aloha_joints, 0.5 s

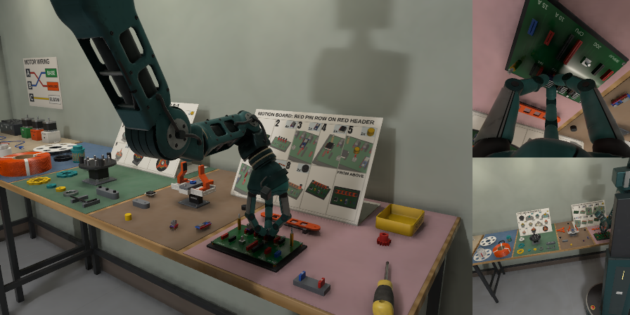R joints -18 19 71 -40 -92 -87, 487 59 39, 1 0 -100, -25 97 0, 10, tips 0 -13 152, 11 6 152, -12 7 152. Torso joints 780. Base. Camera -70 -545 414, 59 77 -24, 79 -61 -2
[-0.316, 0.337, 1.243, -0.697, -1.611, -1.526, 0.06, 0.000, -0.013, 0.152, 0.011, 0.006, 0.152, -0.012, 0.007, 0.152, 0.780, 0.000, 0.000, 0.000]

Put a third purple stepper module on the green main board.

[-0.318, 0.337, 1.244, -0.699, -1.613, -1.526, 0.09, 0.000, -0.014, 0.152, 0.012, 0.007, 0.152, -0.013, 0.008, 0.152, 0.780, 0.000, 0.000, 0.000]
